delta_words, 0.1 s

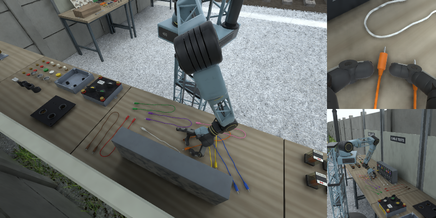R 126 842 369, -65 74 -19, -38 -10 92, 23, tips 0 -24 157, 30 124 157, 0 22 160, -30 125 156. Camera 855, -2 78 62, 100 3 0

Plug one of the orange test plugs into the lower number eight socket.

R down 3 open 1t500500500m500500500r500500500
